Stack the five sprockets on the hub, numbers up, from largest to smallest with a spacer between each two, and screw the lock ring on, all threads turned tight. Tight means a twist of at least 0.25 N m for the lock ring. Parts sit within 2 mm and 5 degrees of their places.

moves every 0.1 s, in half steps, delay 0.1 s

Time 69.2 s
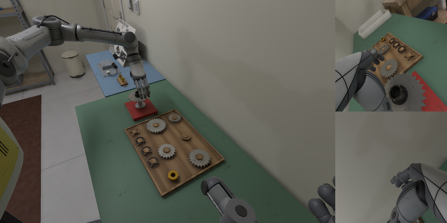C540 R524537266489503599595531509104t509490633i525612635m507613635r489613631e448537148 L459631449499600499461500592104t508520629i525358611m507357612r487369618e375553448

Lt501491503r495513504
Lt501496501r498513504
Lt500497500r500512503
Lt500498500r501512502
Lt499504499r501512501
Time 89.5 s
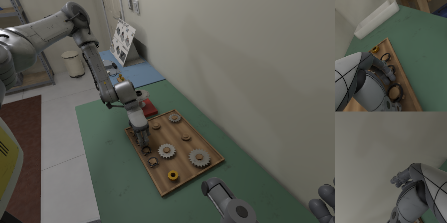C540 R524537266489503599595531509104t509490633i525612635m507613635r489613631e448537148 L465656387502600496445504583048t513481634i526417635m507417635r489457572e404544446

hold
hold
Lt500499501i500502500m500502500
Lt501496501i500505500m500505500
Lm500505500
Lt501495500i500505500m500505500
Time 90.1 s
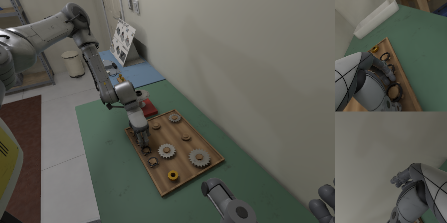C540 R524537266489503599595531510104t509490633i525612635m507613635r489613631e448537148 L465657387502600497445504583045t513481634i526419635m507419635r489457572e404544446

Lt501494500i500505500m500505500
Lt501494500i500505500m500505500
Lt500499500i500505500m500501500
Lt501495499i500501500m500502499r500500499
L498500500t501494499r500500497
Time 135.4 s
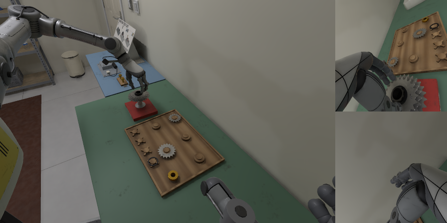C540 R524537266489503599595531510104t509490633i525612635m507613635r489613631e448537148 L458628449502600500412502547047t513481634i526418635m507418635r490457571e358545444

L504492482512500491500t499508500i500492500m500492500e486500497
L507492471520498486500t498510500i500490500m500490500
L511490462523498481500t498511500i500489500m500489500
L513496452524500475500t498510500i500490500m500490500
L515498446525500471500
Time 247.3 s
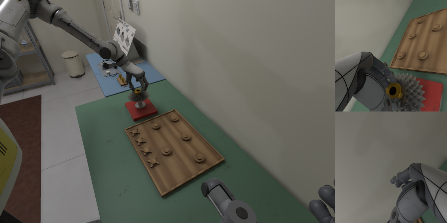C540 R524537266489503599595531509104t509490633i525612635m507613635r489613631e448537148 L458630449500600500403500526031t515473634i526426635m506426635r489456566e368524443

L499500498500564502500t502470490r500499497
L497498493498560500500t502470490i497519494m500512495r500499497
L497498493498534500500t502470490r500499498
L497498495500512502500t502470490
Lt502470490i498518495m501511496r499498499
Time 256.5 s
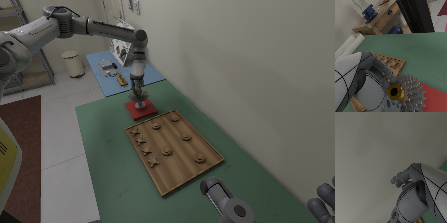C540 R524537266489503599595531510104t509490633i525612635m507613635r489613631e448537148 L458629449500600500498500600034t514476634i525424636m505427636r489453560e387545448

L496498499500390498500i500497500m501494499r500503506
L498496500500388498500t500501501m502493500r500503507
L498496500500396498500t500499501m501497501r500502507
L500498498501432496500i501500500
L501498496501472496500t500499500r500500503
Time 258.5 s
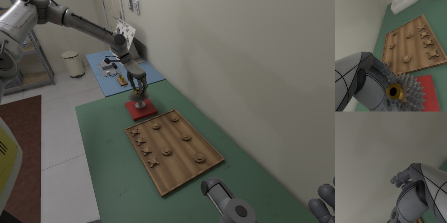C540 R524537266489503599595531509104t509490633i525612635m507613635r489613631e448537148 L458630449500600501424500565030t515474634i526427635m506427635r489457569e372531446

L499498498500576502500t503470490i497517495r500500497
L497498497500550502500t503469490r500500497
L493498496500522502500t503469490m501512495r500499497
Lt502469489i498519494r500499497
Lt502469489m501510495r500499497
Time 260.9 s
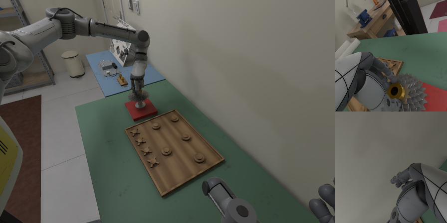C540 R524537266489503599595531510104t509490633i525612635m507613635r489613631e448537148 L459629449500600500513500599031t514475634i527427636m505429635r489453560e390547448

L494498501502466500500t500499500i499499500m500500499
L496498499500426500500t500500499i500498500m500500499
L496498499500398500500t499503500i500495500m500496500r500501501
L498496500500390498500m501494500r500502505
L498496500500390498500t500502500m502493500r500503507
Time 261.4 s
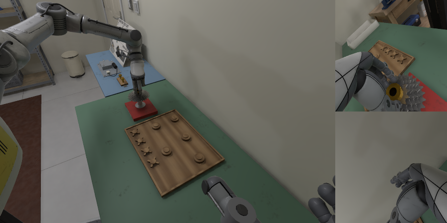C540 R524537266489503599595531510104t509490633i525612635m507613635r489613631e448537148 L458630449499600500470499595036t514477634i526424636m505426635r489453560e381541448

L500496500500388498500t500499500m502497500r500503507
L500498498500414498500r500501506
L500498498499458496500i499500500
hold
Lr500500501
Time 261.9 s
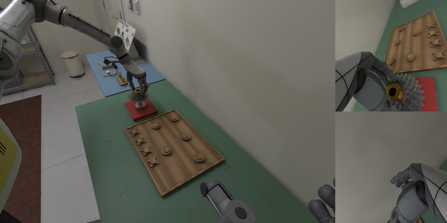C540 R523537266489503599595531510104t509490633i525612635m507613635r489613631e448537148 L458629448498600500413498549041t514478634i526421636m507420635r489457570e370528445

hold
hold
hold
L499498498500502500500t501496500i500504500m500503500
L499498498500506500500t501495500i500505500m500504500
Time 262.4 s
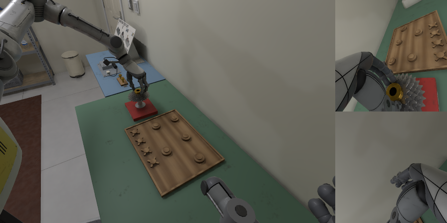C540 R524537266489503599595531510104t509490633i525612635m507613635r489613631e448537148 L458629449500600500412500548041t514478634i525421636m507420635r489457571e370527445

L499498498500508500500t501495500i500505500m500504500
L499498498500510500500t500501500i500505500m500504501
L500498498500510498500t500501500i500505500m500504501
L500498498500508500500t500499500i500501500m500499500
L498498500500508500500t502485497i500504498m500503498r500500499
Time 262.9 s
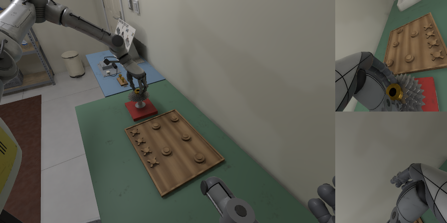C540 R524537266489503599595531509104t509490633i525612635m507613635r489613631e448537148 L458629448500600500416500554035t514478634i525427636m507426636r489457571e371529445

L496498499500512500500t503472493i499509497m500509496r500500497
L498498500500536500500t504465489i498514496m499514495
L499498498500564500500t503468490i498515496r500500497e537536511
L500498498500580500500t503469490i498517495m500514495r500500497
L500498498500576500500t503470490r500500497
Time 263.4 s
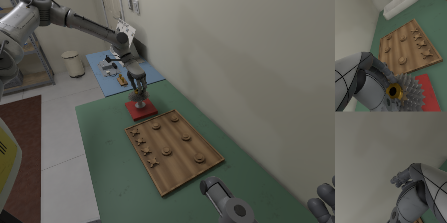C540 R523537266489503599595531509104t509490633i525612635m507613635r489613631e448537148 L458630449500600500432500574030t515473634i526427635m505427635r489457568e374533446

L497498495500550502500t503469490r500500497
L495498495500522502500t503469490i497518495r500499497
Lt503469489m500510496r500499497
Lt503469489r500499497
L493498494500506502500t503469489r500499498
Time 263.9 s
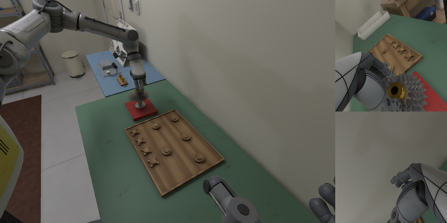C540 R524537266489503599595531509104t509490633i525612635m507613635r489613631e448537148 L459630449500600500463500593029t515473634i526426636m506429634r489456563e381539448

L493498494500530502500t503469489
L493498494500556500500t502469489i498519494r500498499
L493498494502572500500t502470490
L491498496501570502500t502470490
L489498495501548502500t502470490m501508497
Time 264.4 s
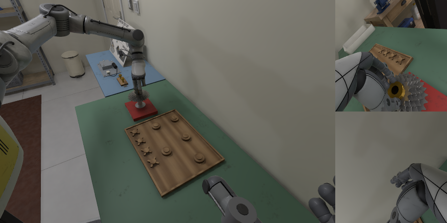C540 R524537266489503599595531509104t509490633i525612635m507613635r489613631e448537148 L459629449501600500487501599028t515473634i525426636m505430634r489454561e386544448

L490498498t502469490
Lt502469490
Lt502469489
L490498498500506502500t502469489
L492498498500530502500t502469489
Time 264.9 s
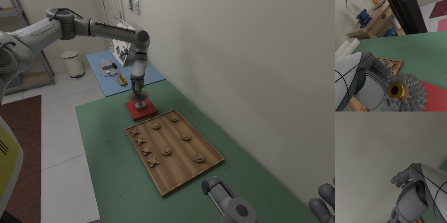C540 R524537266489503599595531509104t509490633i525612635m507613635r489613631e448537148 L459629449501600500514500599029t515474634i525426636m506429634r489453560e390547448

L492498500501558502500t502469489
L494498499502572500500t502468489e546520496
L494498499501570502500t501469489
L492500500501546502500t501470490
L491500504t501470490
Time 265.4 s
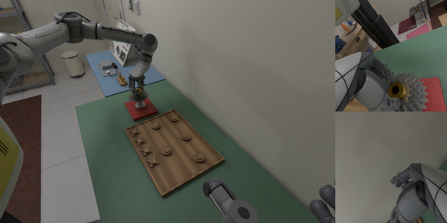C540 R524537266489503599595531509104t509490633i525612635m507613635r489613631e448537148 L459629448500600500559500581028t515473634i526426636m506430634r489453560e397551447

L489500504501506502500t501470490i498520494
Lt501470490
Lt500477494i498515496m501506498
Lt500492498i499505499m500502499
Lt500500499i500499500m500499500
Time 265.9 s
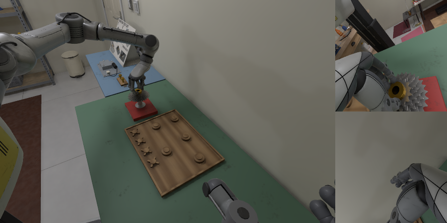C540 R524537266489503599595531509104t509490633i525612635m507613635r489613631e448537148 L459629448500600500562500579029t515473634i525426636m506430634r489453560e399551447

L491500504500502500500t500500499
Lt500499500i500499500
Lt500499500i500499500m500500499
Lt500501500i500497500m500498500
Lt499505500i500494500m500493500r500501503
Lt499508500i500491500m501488501r500501506
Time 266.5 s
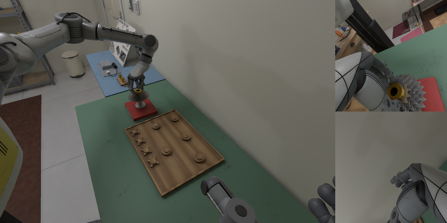C540 R524537266489503599595531510104t509490633i525612635m507613635r489613631e448537148 L458629449500600500562500578035t514476634i526423636m506427634r489453560e398551447

Lt498510500i500490499m501487500r500501506
Lt498509500i500490499m501488500r500501506
Lt499509500i500490500m500490500r500502505
Li500494500r500502504
Lm500497500
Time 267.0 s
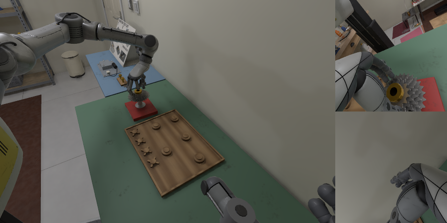C540 R524537266489503599595531510104t509490633i525612635m507613635r489613631e448537148 L458629449500600500562500578061t512487634i526410635m507411635r489455568e398551447

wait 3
L498498500
hold
hold
L498494500
L498482500
L499466498
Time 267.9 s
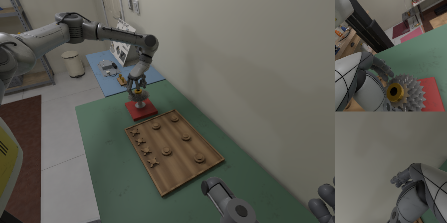C540 R524537266489503599595531509104t509490633i525612635m507613635r489613631e448537148 L458629449500600500562500578070t512492634i526406635m507406635r489457571e398551447

L497450495503496497500
L495440495508492494500
L491440494513486487500
L488448489516480483500
L487456487517478479500
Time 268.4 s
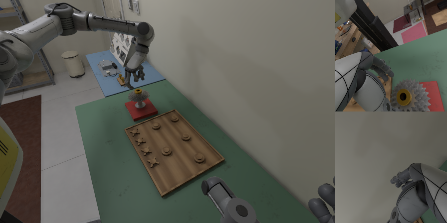C540 R524537266489503599595531510104t509490633i525612635m507613635r489613631e448537148 L458617448505600506558493581070t512492634i526406635m507406635r489457571e392543448

L487462485517478479500
L486468482517478481500
L486470480514480483500
L484472480511486486500
L482474479507490489500
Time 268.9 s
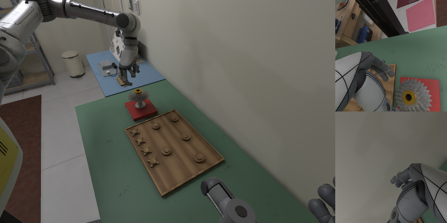C540 R524537266489503599595531510104t509490633i525612635m507613635r489613631e448537148 L456608445518595524538471588070t512492634i526406635m507406635r489457571e377529446

L487484485503494495500
hold
hold
hold
L498498500
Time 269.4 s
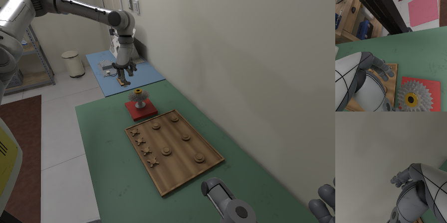C540 R524537266489503599595531509104t509490633i525612635m507613635r489613631e448537148 L454605443521594528532466588070t512492634i526406635m507406635r489457571e372523444

hold
L498496500
hold
hold
hold
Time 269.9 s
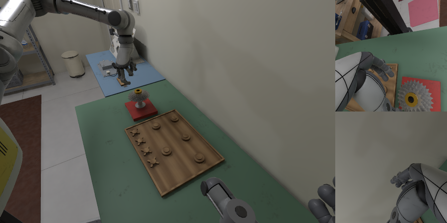C540 R524537266489503599595531509104t509490633i525612635m507613635r489613631e448537148 L454604443521594528532466588070t512492634i526406635m507406635r489457571e372523444

hold
hold
hold
hold
hold
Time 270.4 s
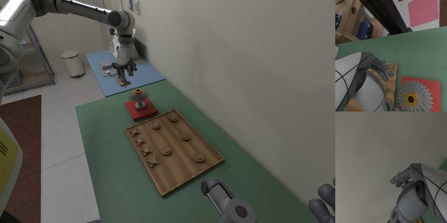C540 R524537266489503599595531509104t509490633i525612635m507613635r489613631e448537148 L454604443521594528532466588070t512492634i526406635m507406635r489457571e372523444

done
